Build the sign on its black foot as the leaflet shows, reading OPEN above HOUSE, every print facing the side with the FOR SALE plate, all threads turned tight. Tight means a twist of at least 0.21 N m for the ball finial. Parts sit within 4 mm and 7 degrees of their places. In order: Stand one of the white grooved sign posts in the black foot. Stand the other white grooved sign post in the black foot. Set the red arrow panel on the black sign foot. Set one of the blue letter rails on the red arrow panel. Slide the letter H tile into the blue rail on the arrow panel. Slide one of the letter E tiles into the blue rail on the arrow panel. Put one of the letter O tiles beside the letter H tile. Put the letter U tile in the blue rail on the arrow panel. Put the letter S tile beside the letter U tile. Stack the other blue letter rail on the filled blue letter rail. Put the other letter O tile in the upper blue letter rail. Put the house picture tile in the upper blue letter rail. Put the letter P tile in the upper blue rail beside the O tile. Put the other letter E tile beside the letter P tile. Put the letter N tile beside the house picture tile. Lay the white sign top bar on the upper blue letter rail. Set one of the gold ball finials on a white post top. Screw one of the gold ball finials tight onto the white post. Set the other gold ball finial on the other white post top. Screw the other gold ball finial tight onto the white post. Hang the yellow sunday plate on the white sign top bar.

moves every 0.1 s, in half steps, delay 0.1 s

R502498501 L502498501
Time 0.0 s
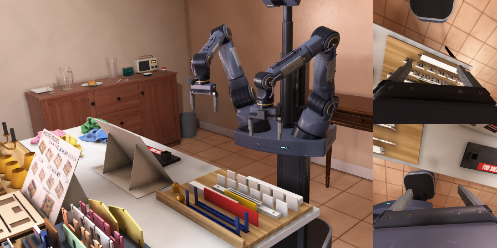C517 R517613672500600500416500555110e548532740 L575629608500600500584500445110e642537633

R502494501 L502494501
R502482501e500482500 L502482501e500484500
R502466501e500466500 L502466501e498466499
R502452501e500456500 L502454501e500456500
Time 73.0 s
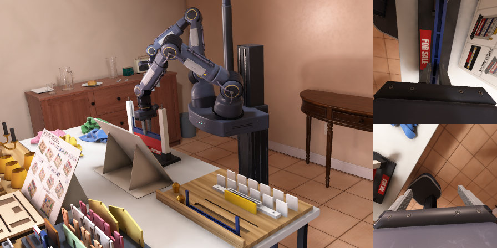C517 R451611813500600500520500598110e516509811 L443651715500600499424500435021e485538678

hold
hold
L502492499
L502482499
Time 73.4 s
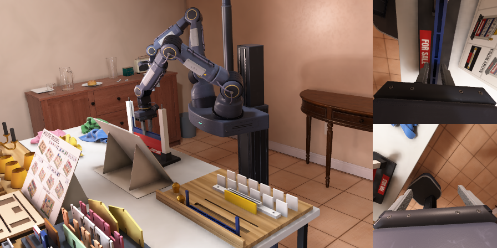C517 R451611813500600500520500598110e516509811 L443651715500600499424500435028e485537678

L502464499
L503440498
L503422489
L504408475499500498500
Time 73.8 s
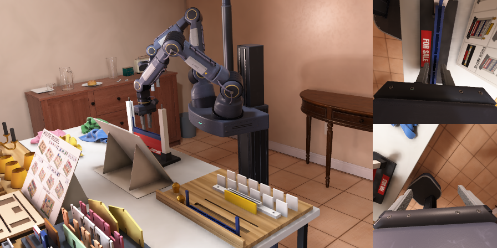C517 R451611813500600500520500598110e516509811 L443639714500600499424500435028e490532675

L505412449496500498500
L507436420495500496500
L511464397494502494492
L510492388493502492500
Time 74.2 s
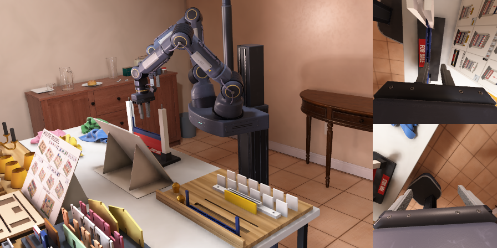C517 R451611813500600500520500598110e516509811 L444625699503600496424500435028e499525666

L516508387492502493500
L527518390492500493500
L543522397492500493500
L557522401492502493500
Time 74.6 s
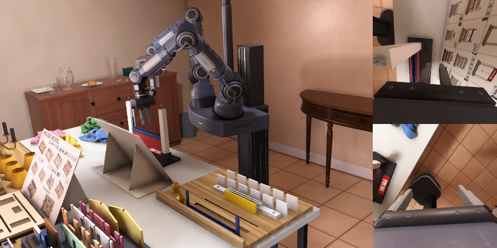C517 R451611813500600500520500598110e516509811 L449628675508599491424500436020e504525657

L568522409492502493500
L576524415490502494500
L582524421490502494500
L585524427492502493500
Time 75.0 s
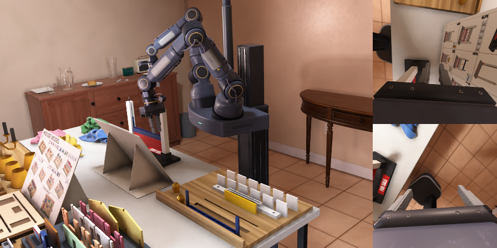C517 R451611813500600500520500598110e516509811 L465634656512598484422499437020e512522652

L588522432492500493500
L592522436492500493500
L596522438492502493500
L598522442492502493500
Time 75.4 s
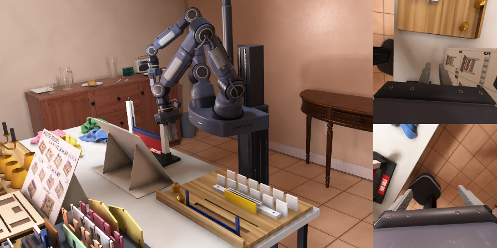C517 R451611813500600500520500598110e516509811 L484639642517596478422500438020e520520648

L599522444492500493500
L596520446492500493500
L597520445492502493500
L598522446492502493500
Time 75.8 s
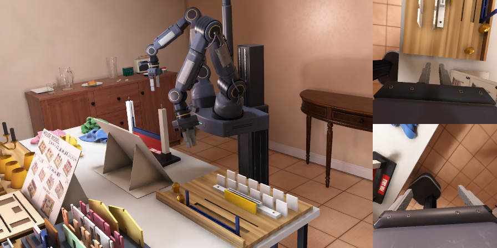C517 R451611813500600500520500598110e516509811 L505644630521594472421500438020e527518646

L598522446492500493500
L598522446492500493500
L594526447493502495500
L595534448493502495500e502524467
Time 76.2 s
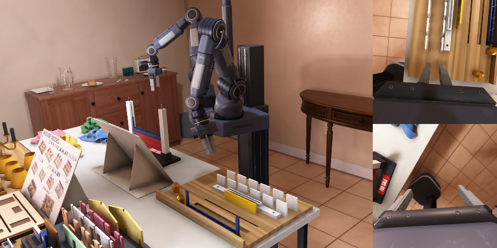C517 R451611813500600500520500598110e516509811 L526649618525591467421500439020e529520642

L578538458e496530461
L546536476
L525534488499500498500e498534460
L517532493e533536445
